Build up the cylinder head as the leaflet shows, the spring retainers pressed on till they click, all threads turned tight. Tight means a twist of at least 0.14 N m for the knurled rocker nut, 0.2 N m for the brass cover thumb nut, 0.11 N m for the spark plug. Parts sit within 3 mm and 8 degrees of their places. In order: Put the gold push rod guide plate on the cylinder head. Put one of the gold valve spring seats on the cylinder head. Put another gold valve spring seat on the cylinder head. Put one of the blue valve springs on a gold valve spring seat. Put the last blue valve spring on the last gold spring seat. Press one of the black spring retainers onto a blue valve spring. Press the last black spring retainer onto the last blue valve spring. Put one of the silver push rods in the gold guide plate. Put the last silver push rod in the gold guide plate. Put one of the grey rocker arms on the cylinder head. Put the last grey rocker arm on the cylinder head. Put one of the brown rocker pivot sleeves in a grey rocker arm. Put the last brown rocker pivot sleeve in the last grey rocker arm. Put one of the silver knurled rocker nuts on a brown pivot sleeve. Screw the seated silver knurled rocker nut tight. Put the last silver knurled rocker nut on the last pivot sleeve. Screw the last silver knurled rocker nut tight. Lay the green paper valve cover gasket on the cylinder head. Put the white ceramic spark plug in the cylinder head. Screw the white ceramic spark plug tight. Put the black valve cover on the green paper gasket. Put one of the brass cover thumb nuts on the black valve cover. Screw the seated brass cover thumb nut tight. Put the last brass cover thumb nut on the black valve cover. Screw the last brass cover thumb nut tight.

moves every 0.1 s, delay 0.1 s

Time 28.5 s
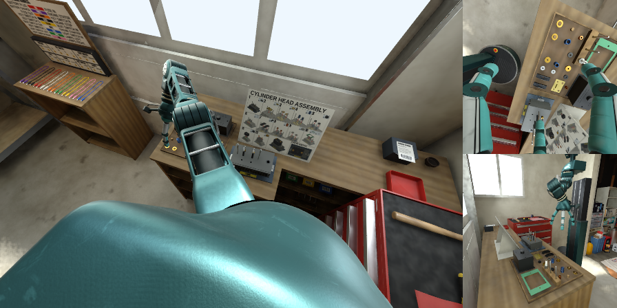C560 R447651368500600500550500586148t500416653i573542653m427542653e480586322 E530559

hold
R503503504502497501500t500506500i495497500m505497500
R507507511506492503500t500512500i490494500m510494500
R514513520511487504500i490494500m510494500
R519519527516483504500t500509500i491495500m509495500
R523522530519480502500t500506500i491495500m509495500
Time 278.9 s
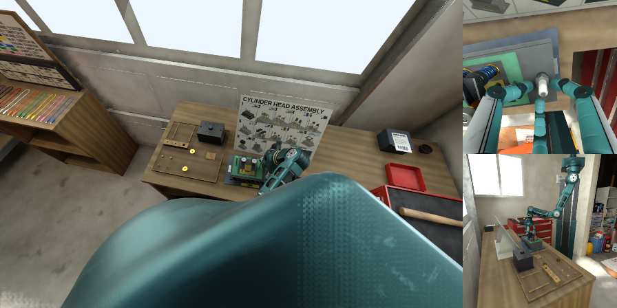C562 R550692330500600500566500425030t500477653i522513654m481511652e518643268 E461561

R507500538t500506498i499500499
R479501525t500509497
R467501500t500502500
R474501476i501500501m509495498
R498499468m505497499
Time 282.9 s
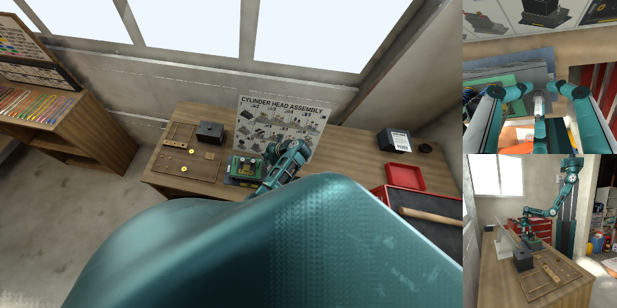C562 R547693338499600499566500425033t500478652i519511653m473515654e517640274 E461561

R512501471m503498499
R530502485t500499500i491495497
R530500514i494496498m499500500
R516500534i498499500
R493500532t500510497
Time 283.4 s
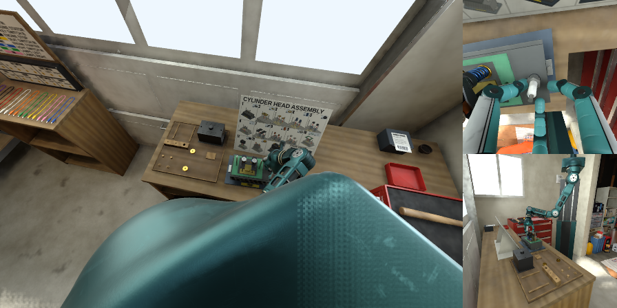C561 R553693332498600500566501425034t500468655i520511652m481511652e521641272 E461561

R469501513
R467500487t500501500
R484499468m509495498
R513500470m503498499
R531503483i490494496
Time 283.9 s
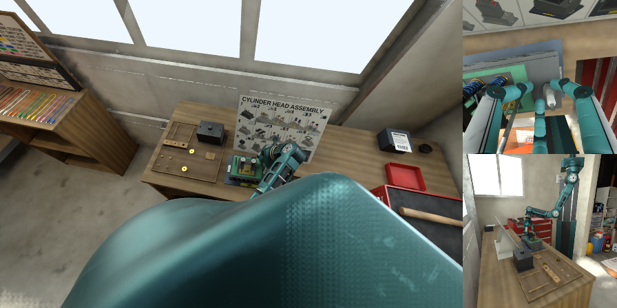C562 R546692334501600501566500425036t500477652i528516656m479512653e516643268 E461561

R530500513
R516499534i498499499m499500500
R494500534t500509497
R473502515i501500500
R480502496m507496498
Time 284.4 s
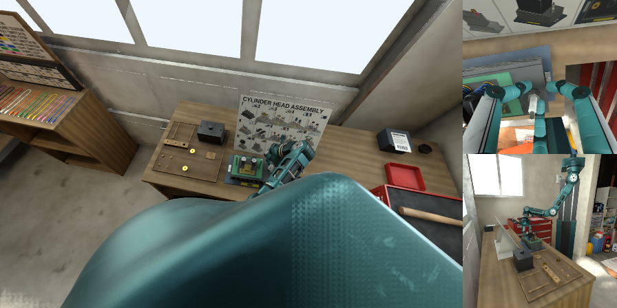C561 R552693338500600499566499425034t500476653i519511652m474515654e521639276 E461561

R499502485501497499500t500500501m510494497
R507502485501479500500m504498499
R505501494500463501500m501500500
R503500500500471501500
R502501502500488500500
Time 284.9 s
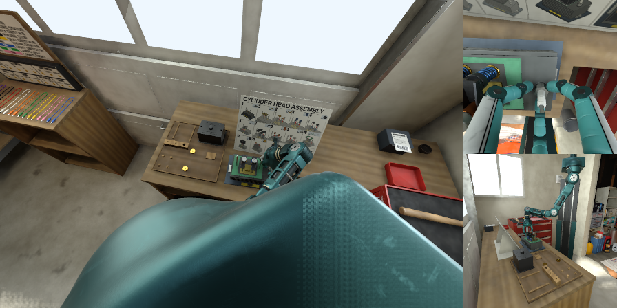C561 R550694335500600500584500446028t500478653i520511652m481511652e522639276 E461561

hold
R497499499
hold
hold
hold
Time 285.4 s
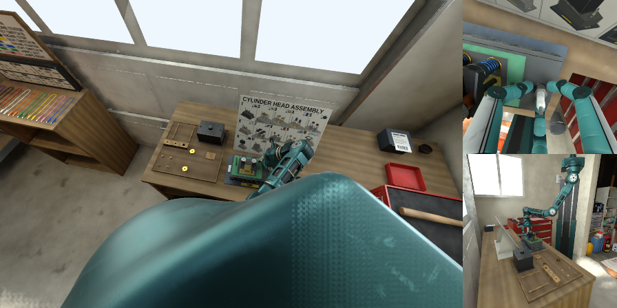C562 R550694335500600500589500455028t500478653i520511652m481511652e523638276 E461561

hold
R501500501
hold
hold
hold
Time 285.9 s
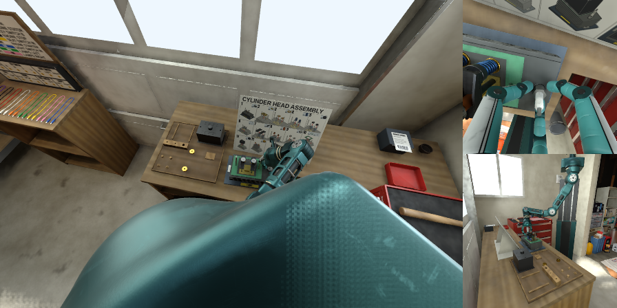C562 R550694335500600500589500455028t500478653i520511652m481511652e523638276 E461561

hold
R501501500t500504499i498499500m502499500
Rt500506499i497498500m504498500
hold
Rt500499500i496498500m504498500
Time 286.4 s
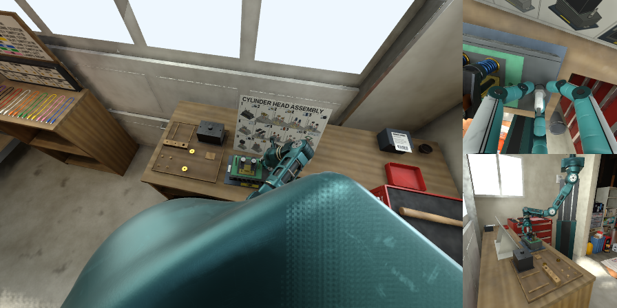C562 R550694335500600500589500455024t500480652i518511652m482510652e522638276 E461561

Rt500499500i496498500m504498500
R501500500499502500500m504498500
R500500500499510500500i496498500m502499500
R500500500500519500500t500503499i498499499m503498499
R500500500501524500500t500506498i494497497m507496496
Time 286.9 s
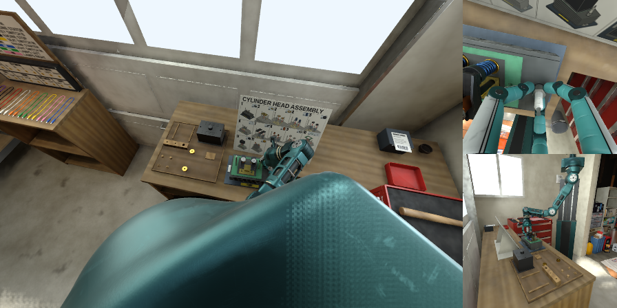C562 R550694335500600499586500450019t500480653i515508653m486508653e522638276 E461561

R499500500500525500500t500509496i490494494m511494494
R499500500500525500500t500506497i493496496m508496495
R500500500500524500500t500507497i492496496m508495496
R500500500500524500500t500507497i491495495m509495495
R500500500500525499500t500508497i490494495m511494495
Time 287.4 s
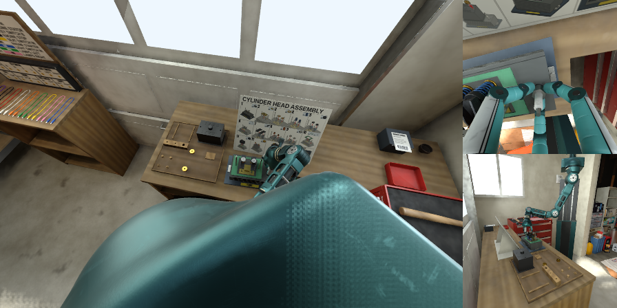C562 R550694335499600499557500418017t500481652i514508652m486508652e517642270 E461561

R500500500500525499500
R500500501501525499500t500509496
R500500502501525500500m509495495
R500500502500526500500i492495495
R500500503500526500500i494496496
